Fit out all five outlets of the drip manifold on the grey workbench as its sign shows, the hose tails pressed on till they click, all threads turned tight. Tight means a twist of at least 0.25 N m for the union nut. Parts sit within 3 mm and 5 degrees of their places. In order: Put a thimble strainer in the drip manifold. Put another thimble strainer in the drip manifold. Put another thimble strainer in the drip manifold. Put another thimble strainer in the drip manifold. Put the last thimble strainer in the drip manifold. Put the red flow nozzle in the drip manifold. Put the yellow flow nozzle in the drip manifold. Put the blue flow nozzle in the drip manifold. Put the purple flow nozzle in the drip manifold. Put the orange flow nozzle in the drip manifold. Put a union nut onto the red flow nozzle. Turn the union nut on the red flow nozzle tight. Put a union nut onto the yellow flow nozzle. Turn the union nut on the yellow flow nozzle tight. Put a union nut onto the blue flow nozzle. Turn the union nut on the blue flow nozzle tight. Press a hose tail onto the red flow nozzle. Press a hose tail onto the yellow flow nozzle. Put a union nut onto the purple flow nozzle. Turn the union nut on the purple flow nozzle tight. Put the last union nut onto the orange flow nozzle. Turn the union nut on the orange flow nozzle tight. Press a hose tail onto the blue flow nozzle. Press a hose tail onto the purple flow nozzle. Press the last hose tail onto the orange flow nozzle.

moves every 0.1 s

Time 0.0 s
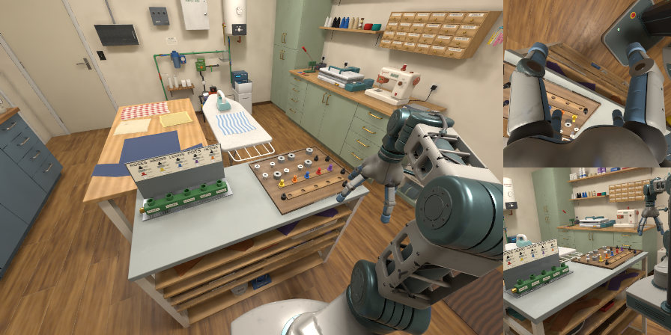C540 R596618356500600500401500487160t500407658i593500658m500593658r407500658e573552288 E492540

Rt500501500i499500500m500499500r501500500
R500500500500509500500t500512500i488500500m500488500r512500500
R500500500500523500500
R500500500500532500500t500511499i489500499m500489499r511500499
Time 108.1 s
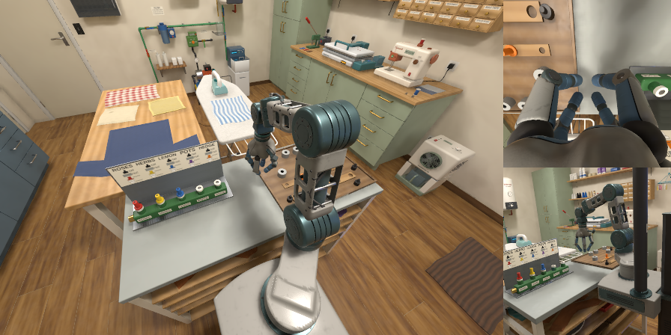C546 R512643390499600500407499536030t500476657i525500657m500525658r475500657e535552327 E477546

R554505518
R554505517
R554505517
R554505517
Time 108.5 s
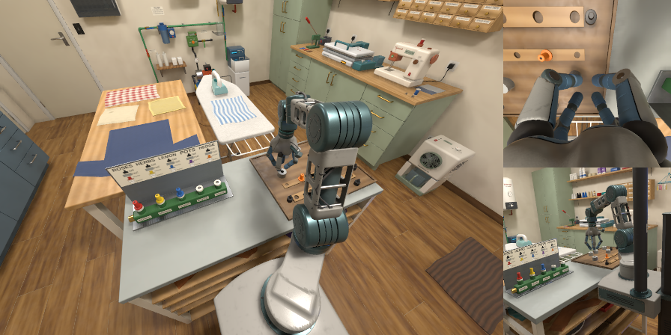C546 R535645398499600500407499536030t500476657i525500657m500525658r475500657e542553331 E477546

R554505517
R554504517
R554504518
R553505518
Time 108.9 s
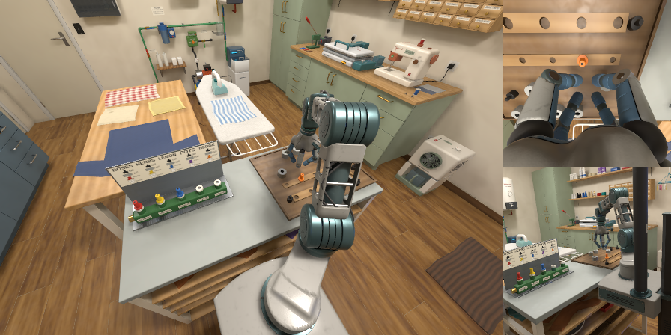C546 R557647405499600500407499536030t500476657i525500657m500525658r475500657e551557338 E477546

R553505517
R554505517
R554505517
R554505518
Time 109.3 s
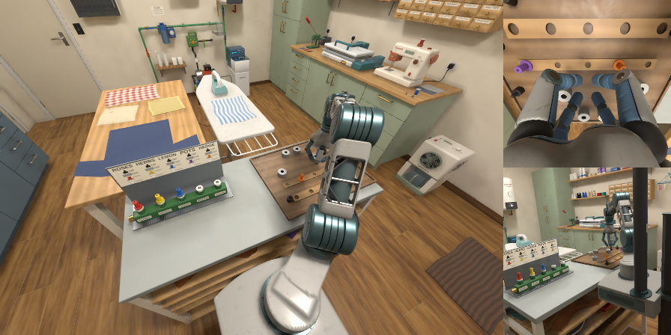C546 R577649411499600500407499536030t500476657i525500657m500525658r475500657e561563346 E477546

R553505518
R554505517
R553505516
R546505515
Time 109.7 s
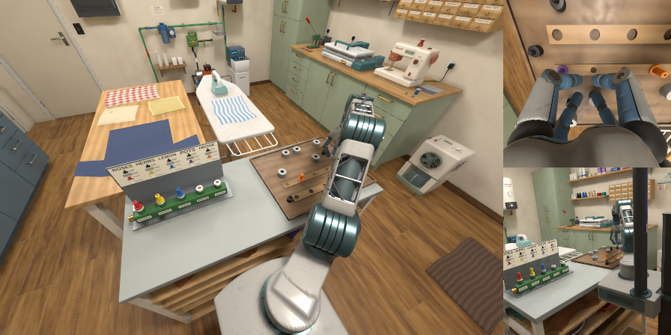C546 R600651418499600499407499536030t500476657i525500657m500525658r475500657e573576355 E477546

R536504513
R524502510
R515500506
R507500503
